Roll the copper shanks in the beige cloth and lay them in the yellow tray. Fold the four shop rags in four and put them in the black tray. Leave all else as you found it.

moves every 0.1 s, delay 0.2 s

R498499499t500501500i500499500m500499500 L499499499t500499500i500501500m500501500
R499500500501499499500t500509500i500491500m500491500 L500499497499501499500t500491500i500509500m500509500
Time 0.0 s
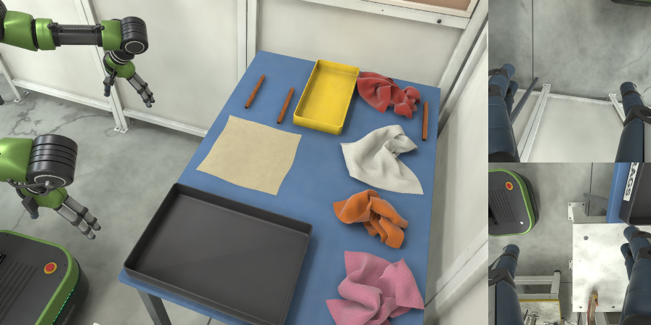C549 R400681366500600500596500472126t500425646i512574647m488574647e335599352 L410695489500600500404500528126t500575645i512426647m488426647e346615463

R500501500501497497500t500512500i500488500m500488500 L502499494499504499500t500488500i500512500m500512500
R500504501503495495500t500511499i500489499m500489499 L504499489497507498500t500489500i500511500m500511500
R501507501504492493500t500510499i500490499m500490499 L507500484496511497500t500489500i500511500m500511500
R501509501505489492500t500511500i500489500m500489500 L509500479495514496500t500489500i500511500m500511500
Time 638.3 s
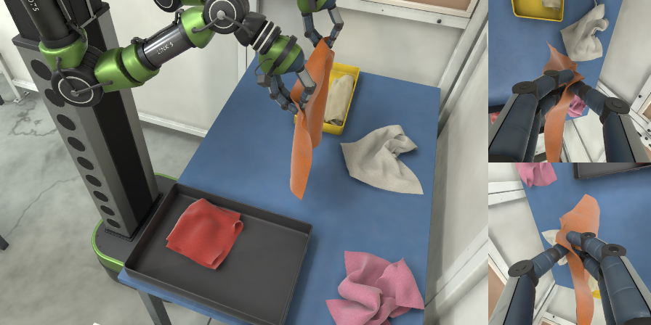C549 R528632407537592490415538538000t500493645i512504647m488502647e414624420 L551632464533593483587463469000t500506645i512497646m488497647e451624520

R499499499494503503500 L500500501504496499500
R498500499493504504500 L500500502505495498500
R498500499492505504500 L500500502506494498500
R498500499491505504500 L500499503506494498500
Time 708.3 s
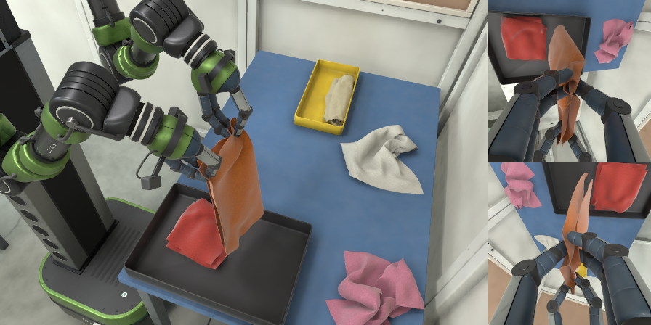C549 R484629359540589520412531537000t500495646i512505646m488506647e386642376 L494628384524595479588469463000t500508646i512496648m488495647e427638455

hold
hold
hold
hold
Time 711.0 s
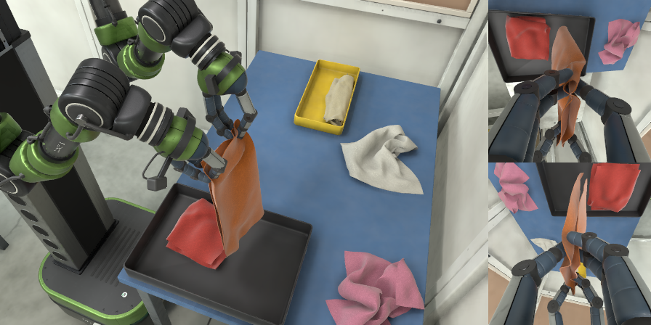C549 R486629358533592522411523539000t500495646i512505646m488506647e390641374 L496629383518597481590476463000t500508646i512496648m488495647e430636453

R509499496504503511500 L509500497504500510500
R509499496504503512500m500482491 L509500497504500510500
R509500496504503511500 L509500497504500510500
R509500496504503512500 L509500496504500510500
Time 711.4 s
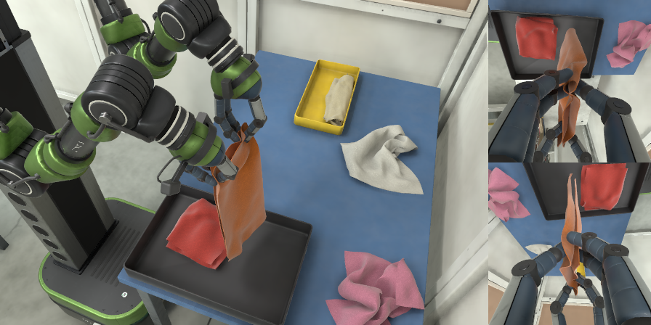C549 R489629356522594526410509543000t500495646i512505646m488506647e399637371 L499629381507599486592488462000t500508646i512496648m488495647e436632448

R509500496504502511500 L509500496504500510500
R509499496504502512500 L509500496504500510500
R509499496504502512500 L509500497504500510500
R509499496504503512500 L510500497504500510500
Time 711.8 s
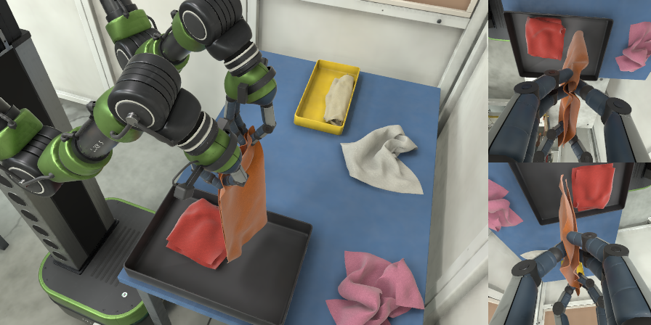C549 R492630355510595530411495545000t500495646i512505646m488506647e407633368 L502630380495599491592501462000t500508646i512496648m488495647e442627444

R509500496504503511500 L510500497504500510500
R509500496504503511500 L510500496504500510500
R509500495504503511500 L509500496504500510500
R508500496503502510500 L508500497503500508500
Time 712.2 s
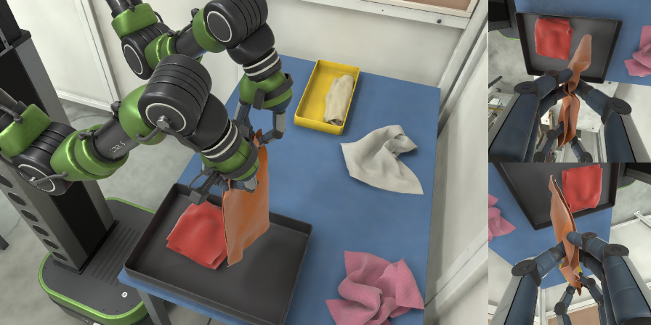C549 R495630353499594535414481547000t500495646i512505646m488506647e415628366 L505630378484599495591513462000t500508646i512496648m488495647e448622440

R506499497503502508500 L505500499502500506500
L503499500501500504500
hold
hold
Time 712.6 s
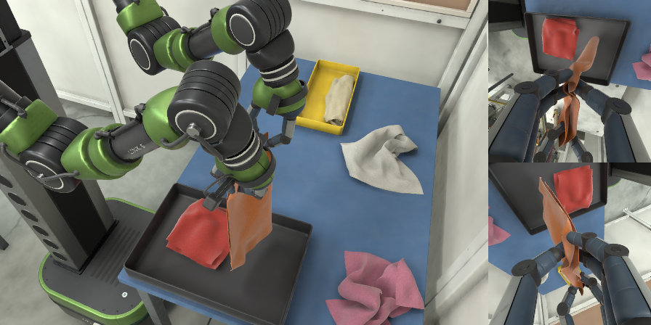C549 R498630352489592539418470548000t500495646i512505646m488506647e421623364 L508630377475597499590523462000t500508646i512496648m488495647e453616437

hold
hold
L499500501
hold
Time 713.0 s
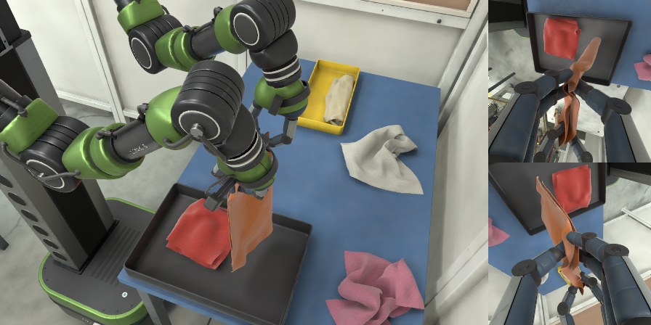C549 R498630352489591539418469549000t500495646i512505646m488506647e422622363 L508630377474596499590524462000t500508646i512496648m488495647e454615437

hold
hold
hold
L499499502
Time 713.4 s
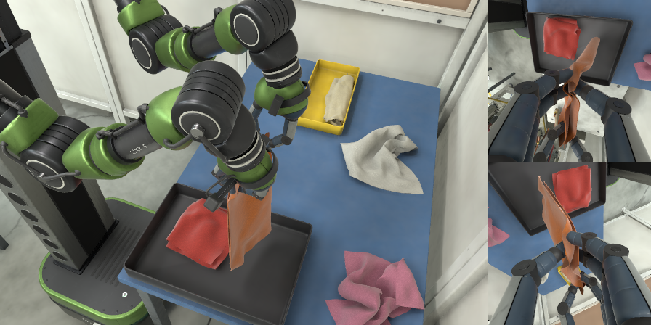C549 R498630352489591539418469549000t500495646i512505646m488506647e422622363 L508630377474596499590524462000t500508646i512496648m488495647e454615437

hold
hold
hold
hold
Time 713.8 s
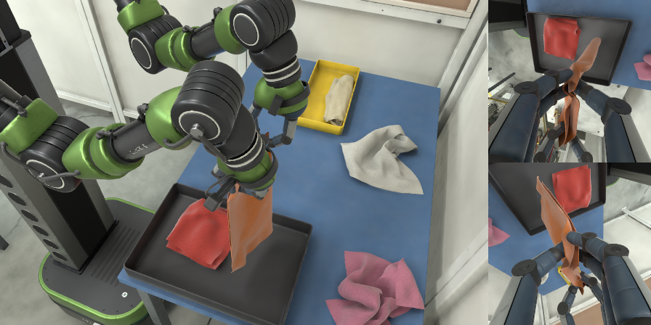C549 R498630352489591539418469549000t500495646i512505646m488506647e422622363 L508630377474597499590524462000t500508646i512496648m488495647e454616437

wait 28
R497499501499499500500 L496499503501498500500
R495499503499498499500 L492500505501497501500
R492500505498497499500 L486500507501494502500
R490499506498496498500 L481500509501493502500
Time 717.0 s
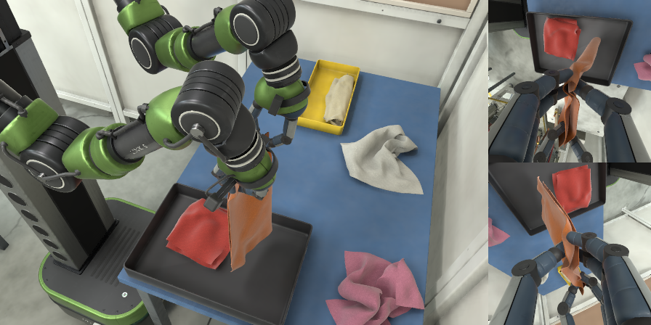C549 R498630352489591539418469548000t500495646i512505646m488506647e422622363 L508630377474596499590524463000t500508646i512496648m488495647e454616437

R489499507497495498500 L478499511501491503500
R488499508497494498500 L477499511501491503500
R488499508497494498500 L478500512501491503500
R488499507497494498500 L479500511502491503500
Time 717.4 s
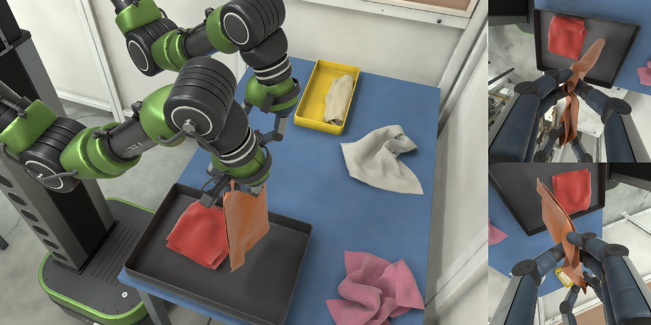C549 R495630353489592536416472546000t500495646i512505646m488506647e420624364 L503630379472596498592526470000t500508646i512496648m488495647e451618438

R490499506498495498500 L481500510502493503500
R492499505498496499500 L485499508501494502500
L490500506
hold
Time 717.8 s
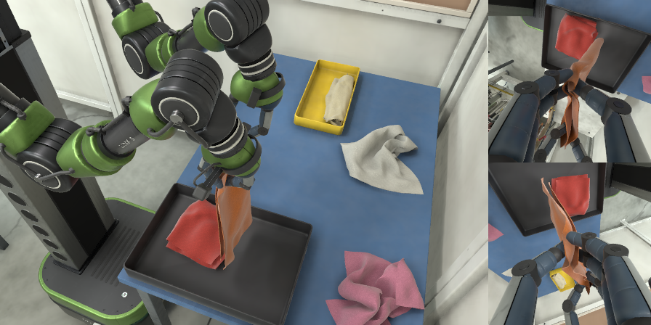C549 R492630356488594533412475541000t500495646i512505646m488506647e417626366 L496630382469595496593529479000t500508646i512496648m488495647e448621440

R498499500
hold
hold
hold
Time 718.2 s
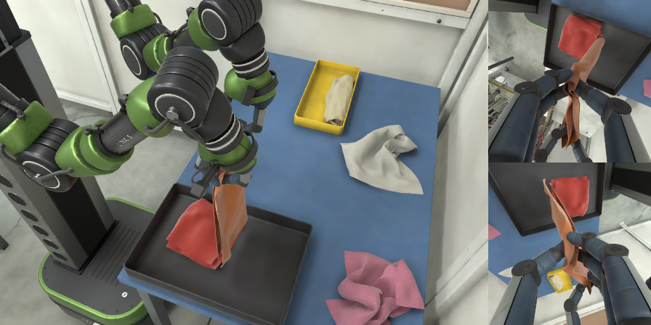C549 R491630356488594531411476539000t500495646i512504646m488506647e417627367 L494630383468595495594530483000t500508646i512496648m488495647e447622441

hold
R499501500 L499501502
R499507500e501508499 L499508502e502507499
R499517500e501517499 L499518502e502516499
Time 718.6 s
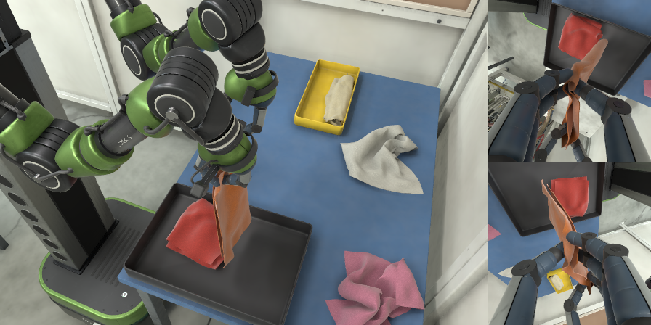C549 R490631356488594532411476539000t500495646i512504646m488506647e416627367 L494630383468595495594530483000t500508646i512496648m488495647e447622441

R499526500e500525499 L499527502e501524500
R500531499e499528500 L500531501e501527501
R500530499e499528500 L500531501e501527500
R500525499e501526499 L499526502e502526499
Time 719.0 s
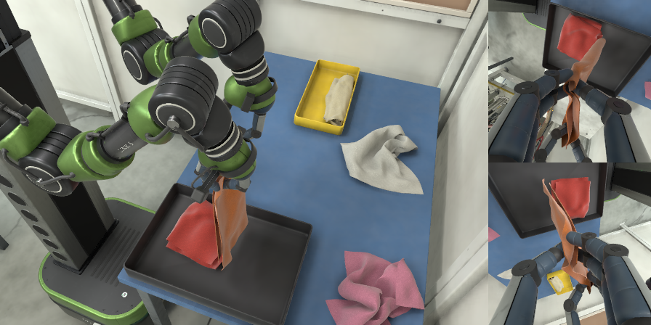C549 R490635356488594531411476539000t500495646i512504646m488506647e416631367 L494635383468595495594530483000t500508646i512496648m488495647e447627441

R499516500e503520498 L499517502e503520498
hold
hold
hold
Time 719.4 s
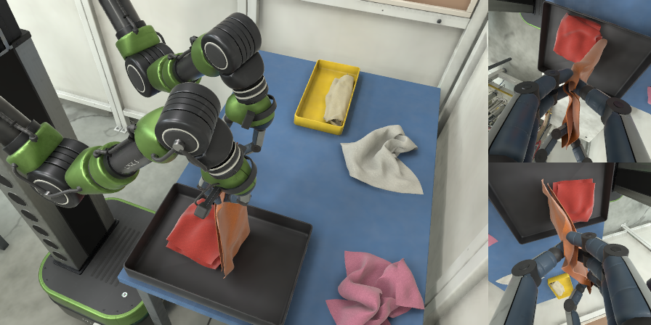C549 R490644356488594532411475539000t500495646i512504646m488506647e416640367 L494644383468595495594531483000t500508646i512496648m488495647e447636441

hold
hold
hold
hold
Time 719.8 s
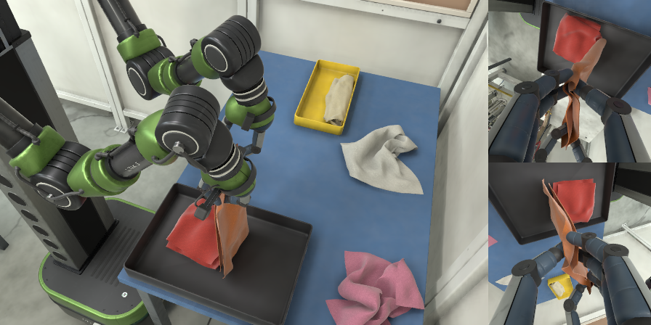C549 R490645356488594531411476539000t500495646i512504646m488506647e416641367 L494645383468595495594530483000t500508646i512496648m488495647e447637441

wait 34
R500502499 L500503501501500501500
R501506499 L502507500
R503511498 L505512499501501502500
R506514497501501501500 L508515498
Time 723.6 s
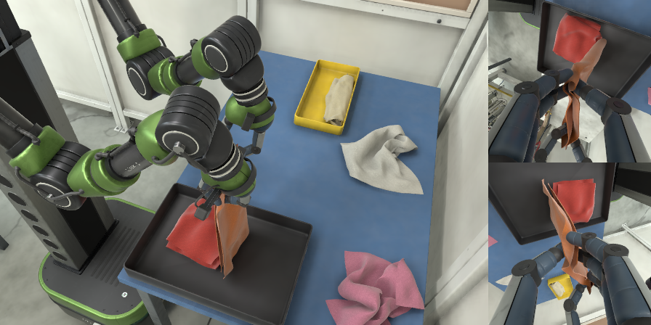C549 R490645356488594531411476539000t500495646i512504646m488506647e416641367 L494645383468595495594531483000t500508646i512496648m488495647e447637441

R508516495 L511516496500502501500
R511515494501502501500 L513515494
R513514493 L516513493500502500500
R514512492500502501500 L517512493500502500500
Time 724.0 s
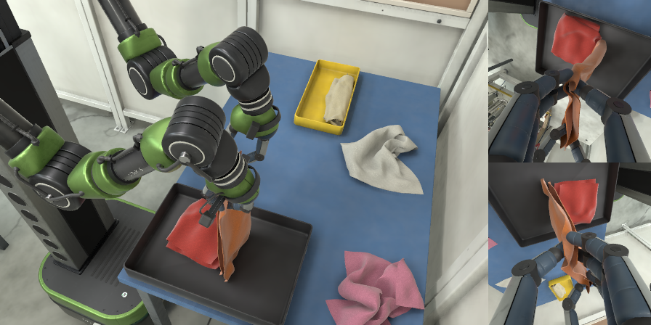C549 R492649356487594532412474539000t500495646i512504646m488506647e416642367 L496650382466594497593533482000t500508646i512496648m488495647e448637441

R515511492500502500500 L518511492500502500500
R515511491500502500500 L519511492499502500500
R515511491500503500500 L519511492499503499500
R515512492 L519512492499503499500
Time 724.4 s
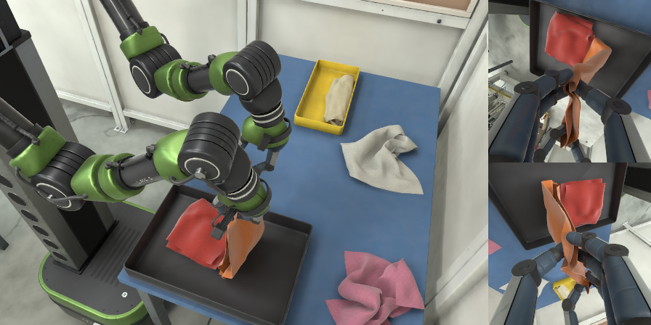C549 R497654353487593533413473541000t500495646i512504646m488506647e418640366 L501654379466594498592533480000t500508646i512496648m488495647e450634440

R515512492499503500500 L519512492500503498500
R515512492 L518512492500503498500
R515512493500503500500 L518512492499504498500
R515513493 L518512493499504498500
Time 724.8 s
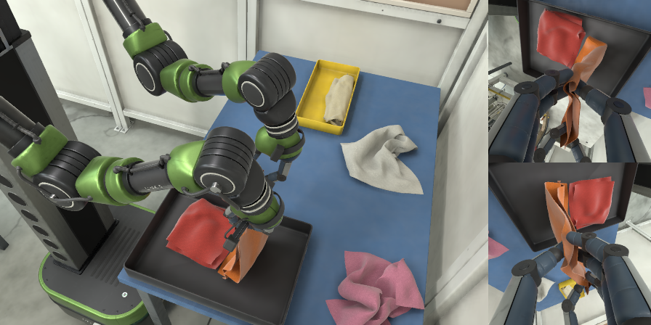C549 R502658350487593534414473543000t500495646i512505646m488506647e420638365 L508658376466594498592533477000t500508646i512496648m488495647e453631438

R515513493500503499500 L518513493499504498500
R514513493 L518513493499504498500
R513513493499502499500 L518513492499504498500
R513513493499502498500 L518513493499503497500
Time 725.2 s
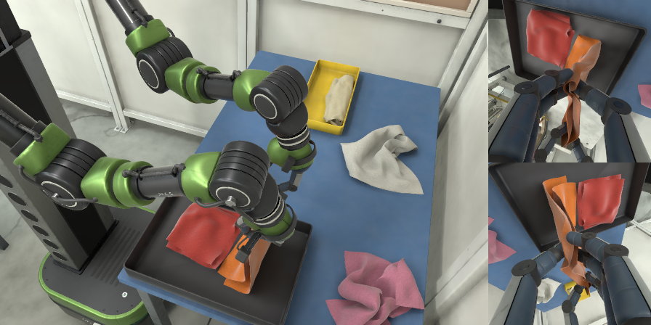C549 R507663347488593534415472545000t500495646i512505646m488506647e422636363 L513662373468595499591531474000t500508646i512496648m488495647e456628437

R513514493 L517514493499503496500
R513514493498501498500 L517514493498503496500
R513515493498501498500 L516514493498503496500
R513514493498501497500 L517514493498503495500
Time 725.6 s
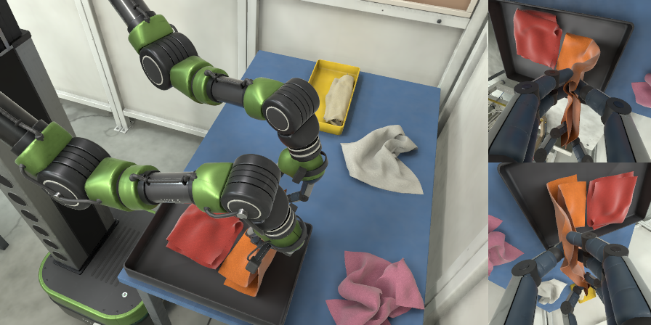C549 R512667345490594534416474547000t500495646i512505646m488506647e424634362 L519667371470595500591529470000t500508646i512496648m488495647e458625435

R513514494 L516515493498502495500
R512514494498501497500 L516515493498502495500
R512515494498501496500 L516515493498502495500
R512515494498501496500 L515515493498502494500
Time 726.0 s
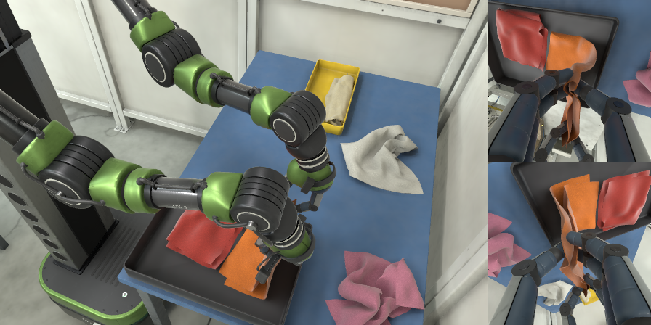C549 R517672342492594532416476548000t500495646i512505646m488506647e426632362 L525672368474597499591524467000t500508646i512496648m488495647e460622434

R512515494498501495500 L515515494498502494500
R512514494497501495500 L514515494498502494500
R512514494497501495500 L514515494497502494500
R512514494497501495500 L514515494497501494500
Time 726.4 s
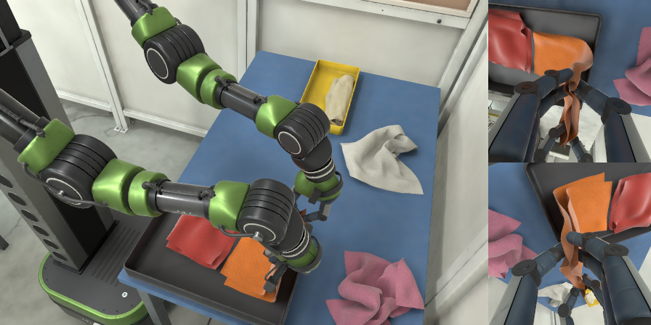C549 R521678340496595531415480549000t500495646i512505646m488506647e427631361 L530677365479598498592519464000t500508646i512496648m488495647e462618432

R511512495497501496500 L512512495497501494500
R508509496498501497500 L509510497
R505505498t500523486 L505505499499501497500
L501502500
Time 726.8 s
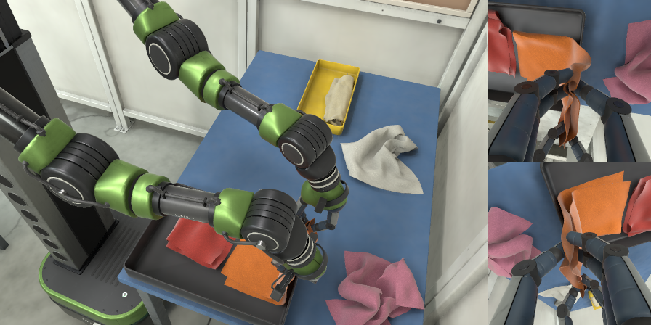C549 R525683338501596528415486551000t500495646i512505646m488506647e428630361 L535683363485599495592512462000t500508646i512496648m488495647e464614431

hold
hold
hold
hold
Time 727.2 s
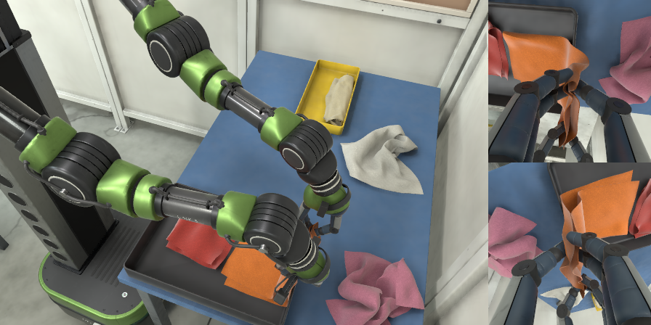C549 R527684337502596527415488551000t500495646i512505646m488506647e429629361 L537684362487599495592510461000t500508646i512496648m488495647e465612430

hold
hold
L498498503
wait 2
L498498502
hold
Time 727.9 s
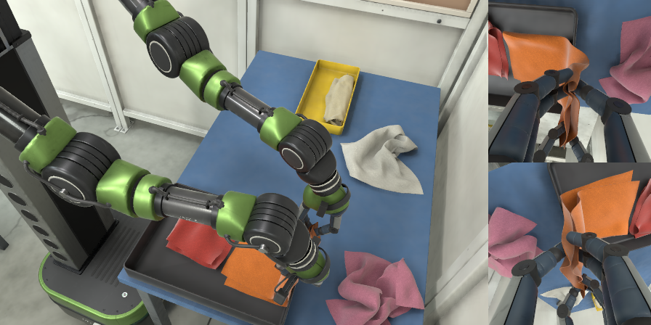C549 R527684337502596527415488551000t500495646i512505646m488506647e429629361 L537684362488599494592509461000t500508646i512496648m488495647e465613430

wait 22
R496500502499500498500 L496499503499500498500
R494500503498500497500 L494500504499500497500
R491501505497499495500 L490502506498500495500
R489501506496499494500 L487502507497499494500
R487503507496499493500 L484504508496499493500
